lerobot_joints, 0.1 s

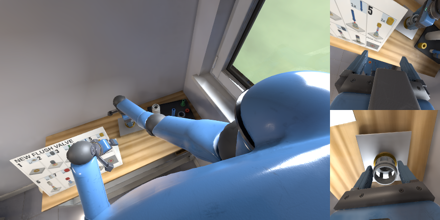R joints -18 41 37 0 -78 113, 617 -38 70, 0 0 -100, 100 -8 0, 69. L joints -17 -6 138 0 -112 24, 403 115 259, 33 -10 -94, 9 -99 14, 94. Torso joints 786. Base. Camera 92 -35 899, 48 -27 -83, -50 -87 0
{"right_j1.pos": -18.3, "right_j2.pos": 40.7, "right_j3.pos": 36.7, "right_j4.pos": 0.1, "right_j5.pos": -77.5, "right_j6.pos": 112.7, "right_grip.pos": 74, "left_j1.pos": -17.3, "left_j2.pos": -5.9, "left_j3.pos": 137.6, "left_j4.pos": -0.1, "left_j5.pos": -111.6, "left_j6.pos": 23.8, "left_grip.pos": 100, "t1.pos": 786.1, "forward.pos": 0.0, "left.pos": 0.0, "turn_left.pos": 0.0}

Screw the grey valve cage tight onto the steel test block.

{"right_j1.pos": -18.3, "right_j2.pos": 40.7, "right_j3.pos": 36.7, "right_j4.pos": 0.0, "right_j5.pos": -77.6, "right_j6.pos": 85.2, "right_grip.pos": 74, "left_j1.pos": -17.3, "left_j2.pos": -5.9, "left_j3.pos": 137.6, "left_j4.pos": -0.1, "left_j5.pos": -111.6, "left_j6.pos": 23.8, "left_grip.pos": 100, "t1.pos": 786.1, "forward.pos": 0.1, "left.pos": -0.1, "turn_left.pos": 0.0}
